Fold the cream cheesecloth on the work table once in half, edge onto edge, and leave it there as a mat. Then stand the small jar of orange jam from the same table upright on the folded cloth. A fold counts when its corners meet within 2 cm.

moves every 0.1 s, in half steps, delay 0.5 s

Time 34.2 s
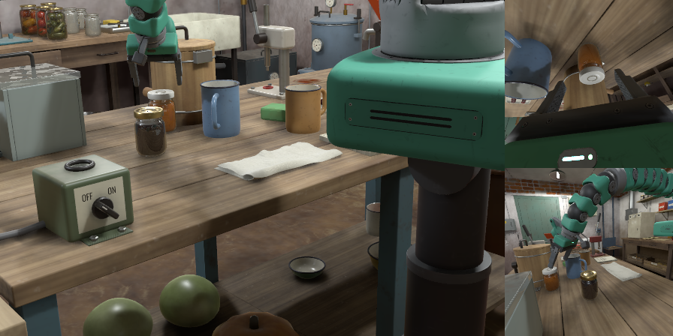C518 R445572648499586551400500498090e487488580

R501554541e493580516
R503550534e488570510
R501538526e483554504
R504532520503500500465e487546500
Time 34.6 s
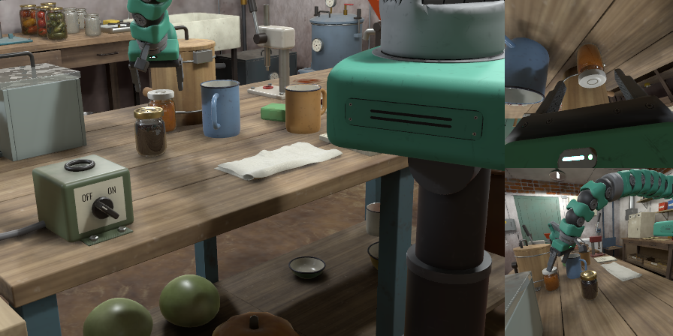C518 R444578652499586551400501497090e487493582

R500514513e490522498
Re493502498
Re490488498
hold
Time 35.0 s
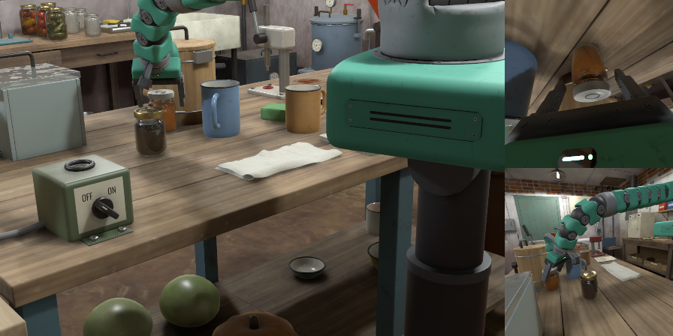C518 R444589660498586551400500497090e486510586

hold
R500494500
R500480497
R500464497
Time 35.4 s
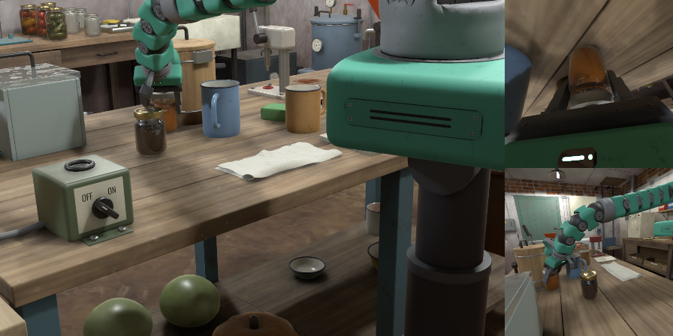C518 R444593662498586552400500497066e483515585

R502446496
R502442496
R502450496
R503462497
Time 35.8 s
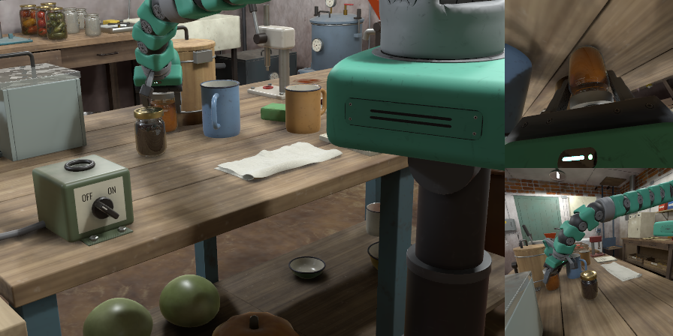C518 R444592662498586552400500497066e483514585

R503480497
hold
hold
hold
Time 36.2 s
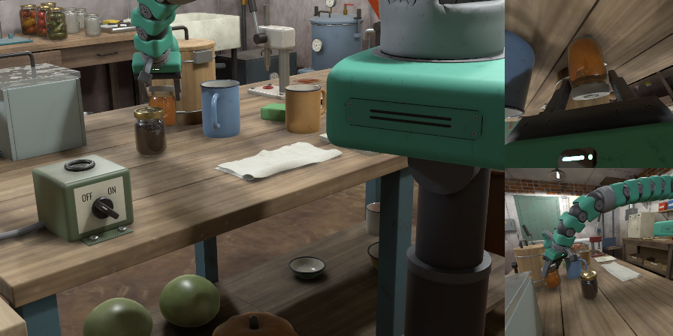C518 R444582661498585552400500497072e482502585

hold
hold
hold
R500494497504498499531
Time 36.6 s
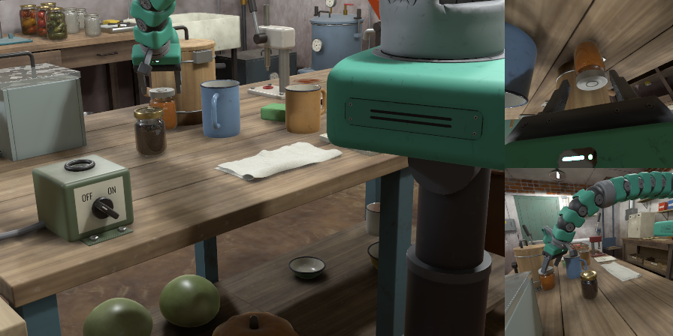C518 R444580661498585552400500497073e483500585

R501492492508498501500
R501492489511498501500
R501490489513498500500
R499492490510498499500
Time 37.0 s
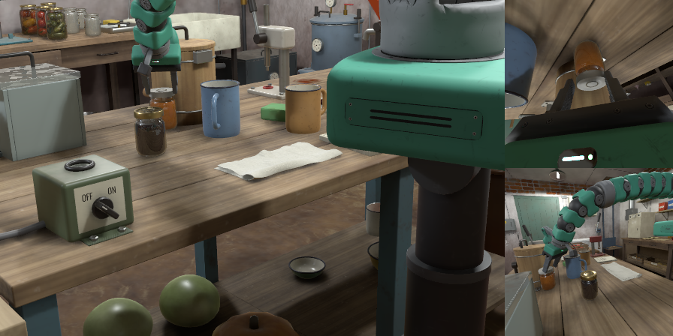C518 R444580661498585552400500497055e482500585

R499496493508498501500
R502508506
R500522516
R499530524
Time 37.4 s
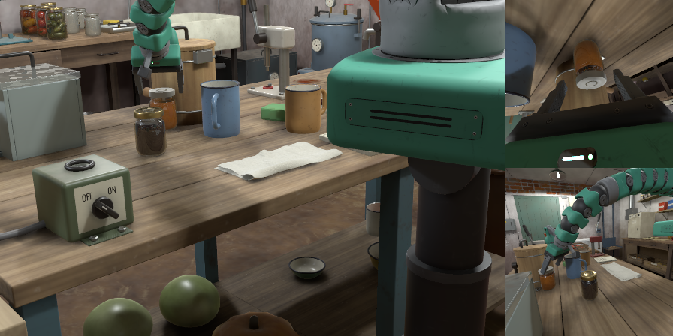C518 R444579660498581558400500495086e481495582

R501534526
R501530526
R499532524
R500528521
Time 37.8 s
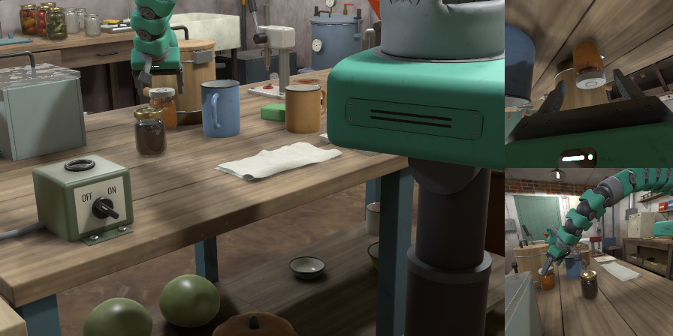C518 R444581660497579561400500495086e480497582

R500522518501500502464e497562500
R500508513
hold
Re492506494
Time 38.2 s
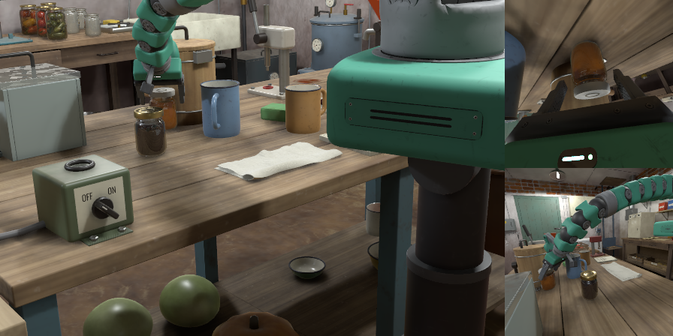C518 R443589666497579561400500495086e482511585

R501500502502500499500
Re491506492
R500498500
R502488496
